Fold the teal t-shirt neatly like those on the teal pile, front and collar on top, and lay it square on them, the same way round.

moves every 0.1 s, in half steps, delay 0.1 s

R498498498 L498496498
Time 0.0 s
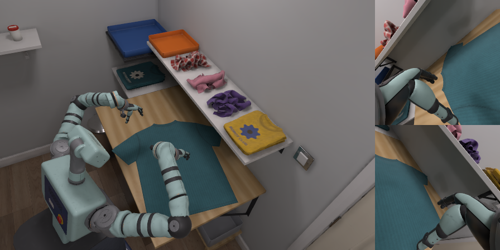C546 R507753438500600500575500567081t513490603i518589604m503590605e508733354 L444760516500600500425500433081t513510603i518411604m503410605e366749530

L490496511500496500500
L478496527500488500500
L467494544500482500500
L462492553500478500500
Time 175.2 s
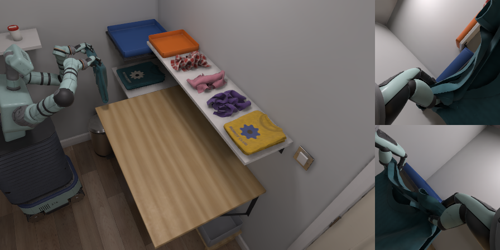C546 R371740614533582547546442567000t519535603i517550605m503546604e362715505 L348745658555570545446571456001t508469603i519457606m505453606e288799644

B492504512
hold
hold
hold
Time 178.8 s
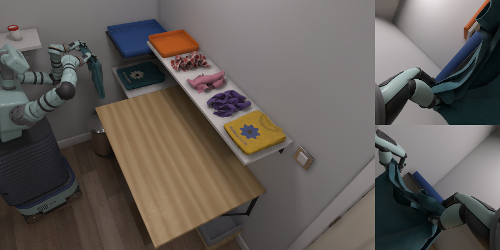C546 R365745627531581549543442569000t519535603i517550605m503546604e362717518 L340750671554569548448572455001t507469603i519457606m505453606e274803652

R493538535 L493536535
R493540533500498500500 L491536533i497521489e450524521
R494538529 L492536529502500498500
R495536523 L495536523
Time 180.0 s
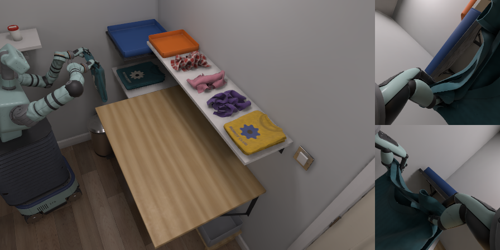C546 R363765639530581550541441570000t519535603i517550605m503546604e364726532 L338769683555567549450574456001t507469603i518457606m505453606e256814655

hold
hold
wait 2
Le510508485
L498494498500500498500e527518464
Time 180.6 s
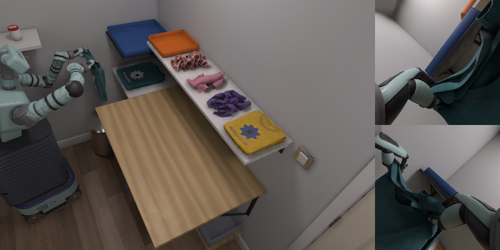C546 R363765639530581551541441570000t519535603i517550605m503546604e365726532 L338769683555567550450574456001t507469603i518457606m505453606e257814655

Le537522451
Le538520449
hold
Le510502487
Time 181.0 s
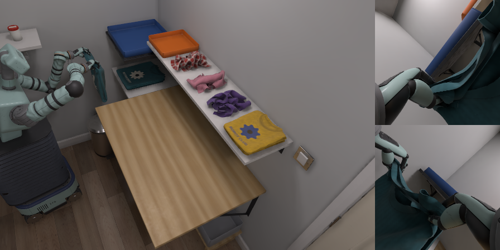C546 R363765639530581551541441570000t519535603i517550605m503546604e365726532 L338768683556567549450574456001t507469603i518457606m505453606e264819646

R498496500 L498498498
hold
L498496498
hold
R500506498e505514505 L498506500e507510495
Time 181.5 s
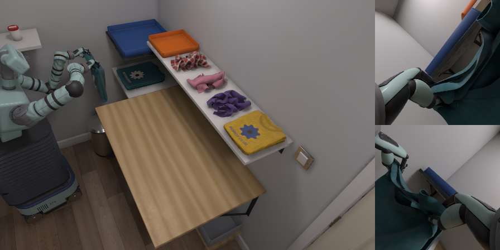C546 R363765639530581551541441570000t519535603i517550605m503546604e364726532 L338769683556567550450574456001t507469603i518457606m505453606e265819644

R500524500e517542507 L500524500500500502500e521532483
R502542500500500502500e527566510 L504542501e533550479
R504552501e529576510 L504552501e535562479
R502552500e529576512 L502552500500500500500e535564481
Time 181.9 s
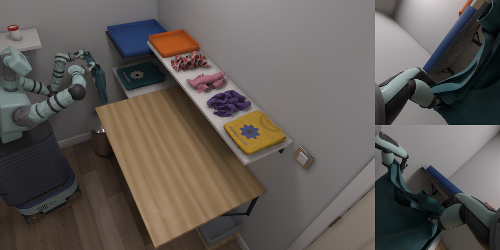C546 R364771640529581550541442570000t519535603i517550605m503546604e368734533 L338775683555568549449574455001t507469603i518457606m505453606e268826640

R498544500500500500500e525570512 L498542500e537556485
R494532497e523562509 L494532497e538550489
R495528495e521560509 L495528495e542548490
R495522495500500498500e521558507 L495520495e550542489
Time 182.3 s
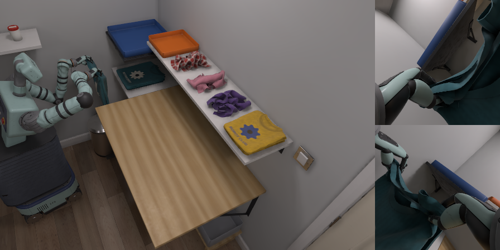C546 R364783640529582550542442570000t519535603i517550605m503546604e375752535 L339787683555568549449574455001t507469603i518457606m505453606e279842636

R495506495e517546507 L495504495502500498500e554526490
R495492495502500498500 L495490495e534506491
L495488495500498498500
hold
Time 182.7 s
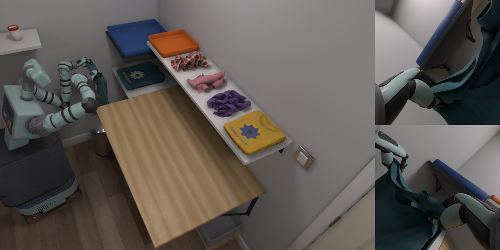C546 R364785639530581551541441570000t519535603i517550605m503546604e376757535 L339788683556567549450574456001t507469603i518456606m505453606e287844634

R496500499
hold
hold
hold
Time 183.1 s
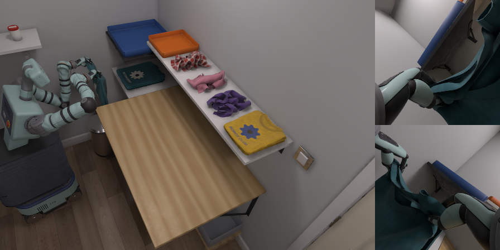C546 R363785639530581551541441570000t519535603i517550605m503546604e376757535 L338788683556567550450574455001t507469603i518457606m505453606e287844633

hold
hold
hold
hold
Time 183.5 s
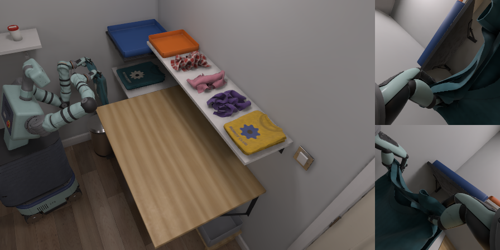C546 R363785639530581551541441570000t519535603i517550605m503546604e376757535 L338788683556567550450574455001t507469603i518457606m505453606e287844633

hold
hold
R498496498
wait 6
B502500500
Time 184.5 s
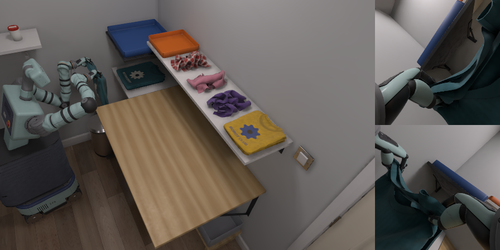C546 R363785639530581551541441570000t519535603i517550605m503546604e376757535 L338788683555567549450574455001t507469603i518457606m505453606e287845633

B510502500
B523505500
B535508499
B543510499
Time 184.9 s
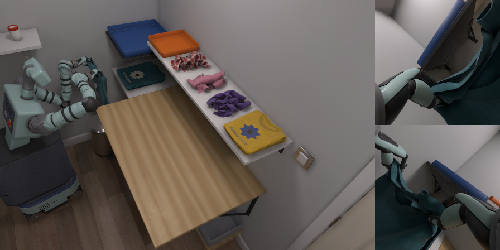C546 R366784642530580551541441569000t519535603i517550605m503546604e380757539 L341787685556566550451575456001t507469603i518457606m505453606e290845637

B545510500
B542509500
B535508499
B523505499
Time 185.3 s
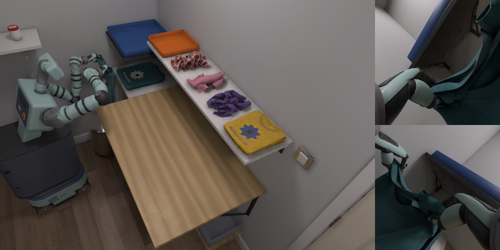C546 R381785660530581551541441570000t519535603i517550605m503546604e394757556 L356789703555567549450574455001t507469603i518457606m505453606e305844655

hold
hold
hold
hold
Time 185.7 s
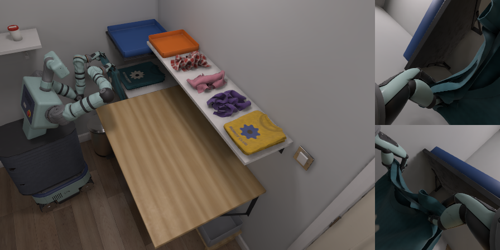C546 R383784662530581551541441569000t519535603i517550605m503546604e396756557 L358788705556567549450575456001t507469603i518457606m505453606e307844656

hold
hold
hold
hold
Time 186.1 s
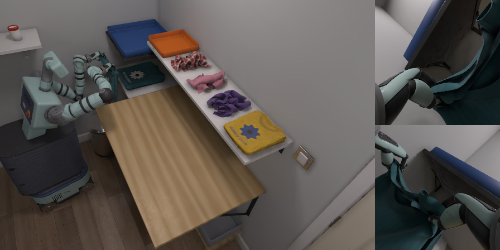C546 R383785662530581551541441570000t519535603i517550605m503546604e396757558 L358789706556567549450574455001t507469603i518457606m505453606e306845656

hold
hold
hold
hold
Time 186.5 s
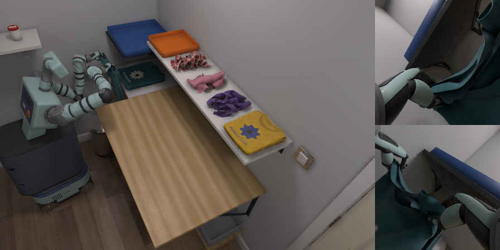C546 R383785662530581551541441570000t519535603i517550605m503546604e396757558 L358788706556567549450574455001t507469603i518457606m505453606e306845656

hold
hold
hold
hold
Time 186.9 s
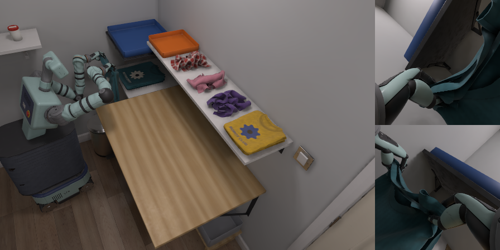C546 R383785662530581551541441570000t519535603i517550605m503546604e396757558 L358788705556567549450574455001t507469603i518457606m505453606e306845656

hold
hold
hold
hold
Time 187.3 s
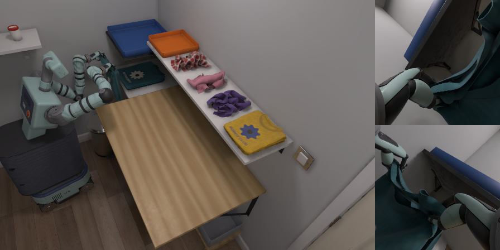C546 R383785662530581551541441570000t519535603i517550605m503546604e396757558 L358788705556567549450574455001t507469603i518457606m505453606e306845656

hold
hold
hold
hold
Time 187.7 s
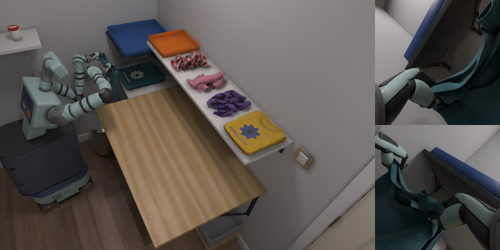C546 R383785662530581551541441570000t519535603i517550605m503546604e396757558 L358788705556567549450574455001t507469603i518457606m505453606e306845656

hold
hold
hold
hold
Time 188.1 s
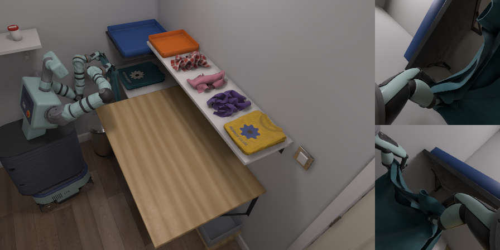C546 R383785662530581551541441570000t519535603i517550605m503546604e396757558 L358788705556567549450574455001t507469603i518457606m505453606e306845656

hold
hold
hold
B504496500
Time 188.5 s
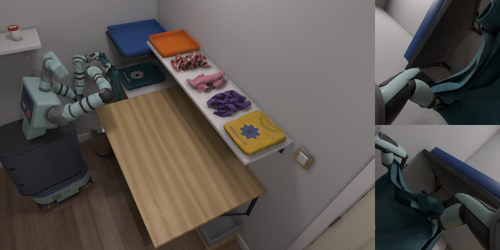C546 R383785662530581551541441570000t519535603i517550605m503546604e396757558 L358788705556567549450574455001t507469603i518457606m505453606e306845656

B513489500
B519485500
B516486500
B509493500
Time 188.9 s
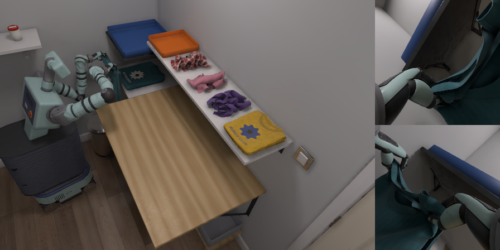C546 R389785662530581551541441570000t519535603i517550605m503546604e402757557 L364788705556567549450574455001t507469603i518457606m505453606e312845656

B511497500
B522497500
B534495500
B542493499
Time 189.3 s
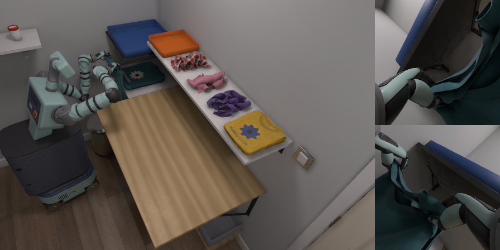C546 R396783664530580551541441569000t519535603i517550605m503546604e413757562 L371787708556566550451575456001t507469603i518457606m505453606e323845660

B544493499
B539494500
B529495500
B516497500
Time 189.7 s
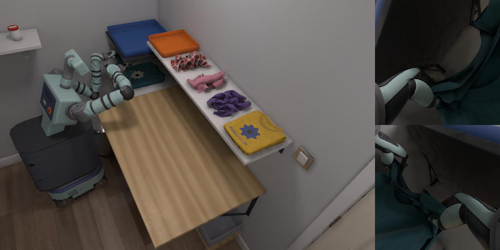C546 R414786673529581550542442570000t519535603i517550605m503546604e425757568 L389789717555567549450574455002t507469603i518457606m505452606e336845667

hold
hold
hold
hold
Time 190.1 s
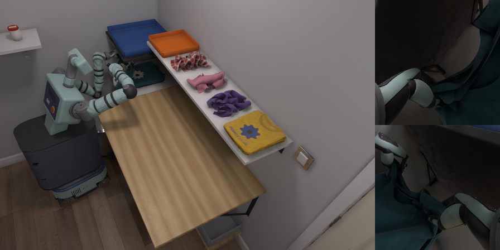C546 R416784674530581551541441569000t519535603i517550605m503546604e429757570 L391788717556567549450575456002t507469603i518457606m505452606e339844669

hold
hold
hold
hold
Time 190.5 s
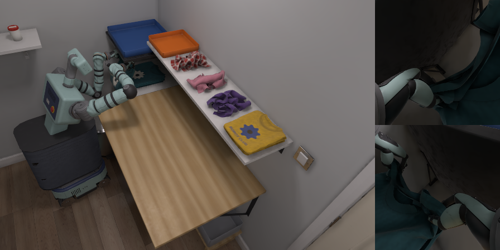C546 R416785674530581551541441570000t519535603i517550605m503546604e429757570 L391789718556567549450574455002t507469603i518457606m505452606e339845669

hold
R500498500
R506500503 L504498503e494500511
R509502505 L511500506498500502500e491498519
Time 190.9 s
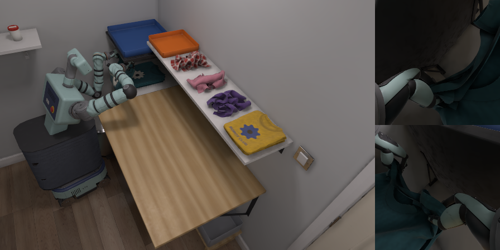C546 R416785674530581551541441570000t519535603i517550605m503546604e429757570 L391788718556567549450574456001t507469603i518457606m505452606e339845669

R513502508 L515500508e491496523
R517502509500500500500 L517500509498500502500e491496523
R519504509 L517502510497500504500e493496523
R519506511500500500500 L519502511497502504500e492494525
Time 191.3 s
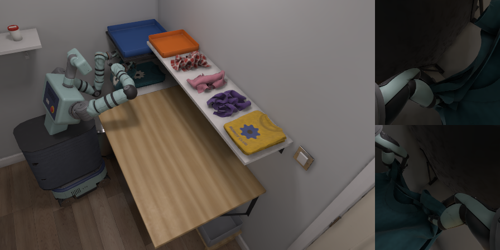C546 R420786676530581550541442570000t519535603i517550605m503546604e429759570 L395790720554569548448572454002t507469603i518457606m505452606e338843674

R521508511 L521504511498502502500e488494531
R523506511498500500500 L523504511498500502500e485492536
R523506511 L523504511497500504500e485490536
R525508512 L522504513495500503500e492488527
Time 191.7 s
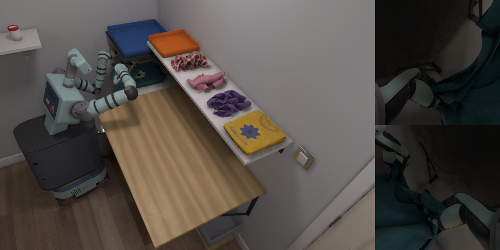C546 R424788679529582550542442570000t519535603i517550605m503546604e430761571 L400791722553571546447570453002t507469603i518457606m505452606e336842679

R524508514500500500500 L524506514495502505500
R524508514498500502500 L524506514495502505500
R526508514498500502500 L524506514495502505500
R526510514498500502500 L524506514493502505500
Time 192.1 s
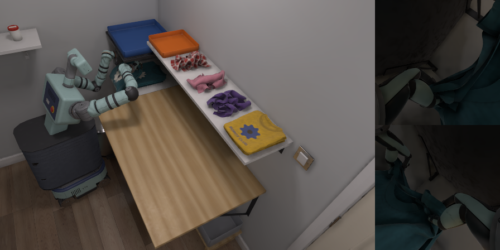C546 R430791682529583548542444571000t519535603i517550605m503546604e430763573 L405794726550575543443566451002t507469603i518457606m505452606e336839683

R527510512498500502500 L524508514493500507500
R527508512498500502500 L524508514495500507500
R524510514 L524508514495502505500
R522512513498500500500 L524508514495502505500
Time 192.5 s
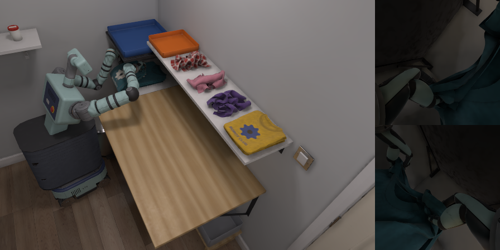C546 R437794686527584547543446573000t519535603i517550605m503546604e431767575 L412797729545580539439560448002t507469603i518457606m505453606e339835684

R522510513496500501500 L522508513495502507500
R523510511 L523508511495502507500
R523510511498502502500 L521508511493500507500
R521510511498502502500 L521508511493500507500
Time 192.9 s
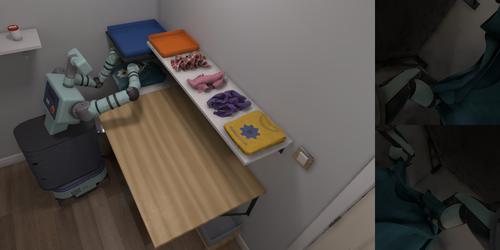C546 R443798689526586544544449574000t519535603i517550605m503545604e430768578 L417800732541584534435554446002t507469603i518457606m505453606e342831685

R519510511498502502500 L519508511495500505500
R517510510498500502500 L517508510495500505500
R515508508498500502500i500481492 L515506508495502505500
R515508506498502500500 L515506508497502504500
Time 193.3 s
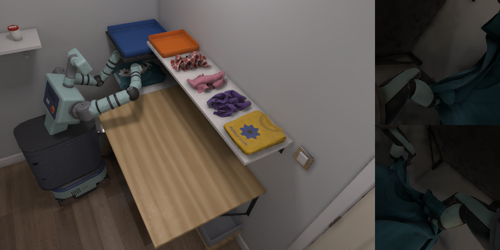C546 R447801692525587542545451575000t519535603i517550605m503545604e430770581 L422802735537588530432548444002t507469603i518457606m505453606e344827687

R513508508498502500500 L513504508497500504500
R511506506 L511504506495500503500
R506502501498500500500 L506502503
R500498500
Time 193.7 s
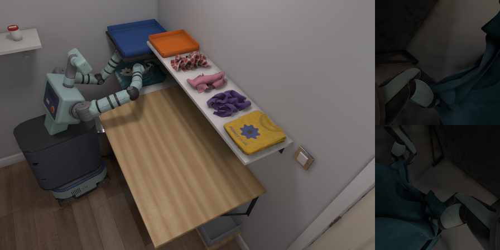C546 R450803693525588540546453575000t519536603i513550605m503545604e429771583 L425805737534590528431544443002t507469604i518457606m505453606e345824687

hold
hold
hold
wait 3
R502500500500500502500 L502500500500500502500
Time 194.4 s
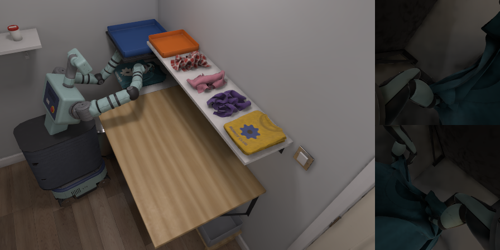C546 R450803694525588540546453575000t519536603i513550605m503545604e429771583 L425805737534590528431544443002t507469604i518457606m505453606e345824687

R508504503498500502500 L508504503497502504500
R512508504498502502500 L509506505497502506500
R512510504498502502500 L511508508497500506500
R511510506496502501500 L511508508495500505500
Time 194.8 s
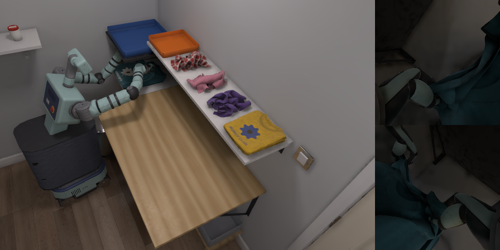C546 R452805695523589539547455576000t519536603i513550605m503545604e429772585 L427806738531591526429541443002t507469604i518457606m505453606e346822688

R513510506496502501500 L511508508495502505500
R513510508498500502500 L513510508495502505500
R513512508496500501500 L515512508495500505500
R513512506496502501500 L515512508495500507500
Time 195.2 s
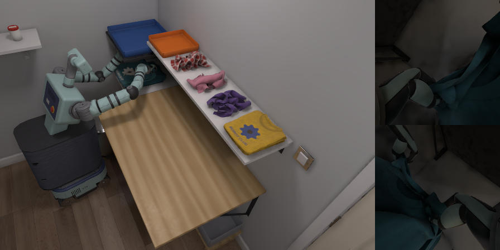C546 R456808696522591536548458577000t519536603i513550605m503545604e427774589 L430809740527594522427535442002t507469604i518457606m505453606e347817689

R515512506495502503500 L515512508495502507500
R515514508495502503500 L513510508495502505500
R515514508493502503500 L513512508495502505500
R513514508493502503500 L513512508495502505500
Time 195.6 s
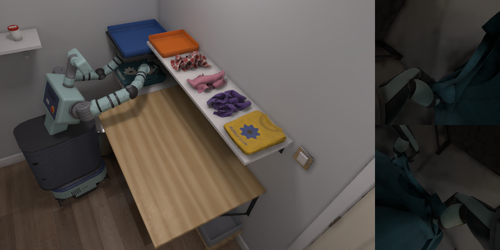C546 R459812698520592532550462578000t519537603i513551605m503545604e426776592 L433812742523596518425529441002t507469603i518457606m505453606e349813690

R513514508493502503500i503480491 L511512508495500505500
R515514508493502503500 L511514508495500505500
R513514508495502503500i501479491 L511516508495502505500
R511514508496500501500t494524487 L511518508495502505500
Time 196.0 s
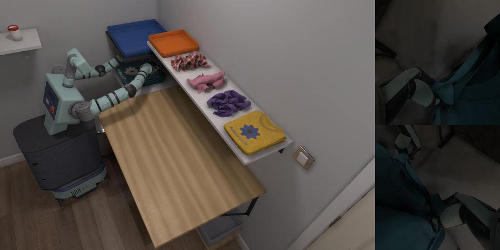C546 R462815700517595527552468579000t524536603i522550606m503543603e422779599 L436814744518597514423523440001t507469603i518457606m505452606e351803690

R509516507496500501500m501495498 L509520507
R507514505 L507520505498500502500
hold
hold
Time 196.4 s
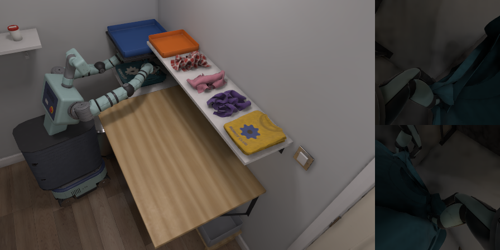C546 R463815701516595525553470580000t523537603i520551606m503543603e420780602 L437815744515598512422520440001t506469603i518458606m505452606e352799691

R506504503 L506512503
R506496501 L508508503
R506488501500502498500 L510504503500502498500
R502482498m500494497 L508498499503502496500
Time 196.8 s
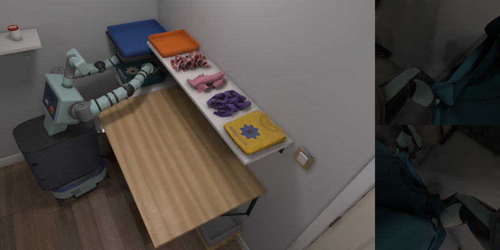C546 R463815701516596525553471580000t523537603i520551606m504543603e420780602 L437815744515598512422519440001t506469603i518458605m505452606e352797690

R501482494502500498500 L508498497
R501484492 L509498495503500496500
R505490493504500499500t494524487 L509500493503500494500
R509496493505500497500 L509502493
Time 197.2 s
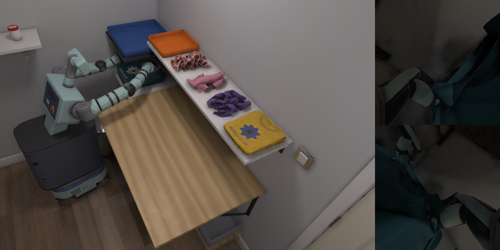C546 R465812700517595526553469579000t523537603i519551606m503542603e421778600 L440814745517598513422521441001t506468603i518458605m505452606e353796690

R513500494 L511504494
R515502494502500498500 L511504494503500496500
R515506494 L511506494
R515506494502500498500 L509508493
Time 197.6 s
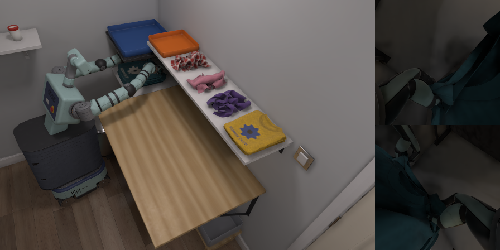C546 R468812700518594528552467579000t523537603i519551606m503542603e421779600 L443814744518597514423523441001t506468603i518458605m505452606e354792689

hold
R501502496
hold
L497506495500500498500
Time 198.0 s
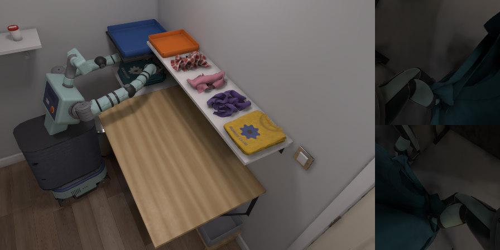C546 R470813700519594529552466578000t523537603i519551606m503542603e421780600 L445814744519597514423524441001t506468603i518458605m505452606e354785688

hold
hold
R498494498502502498500 L495498495503500496500
R496490497t493514493i498487494m501502499 L495492495t508482493i499511495m499505496
R498490500502502498500t491492501i498504499m500516502 L496490497503502494500t507504500i500487501m498490499
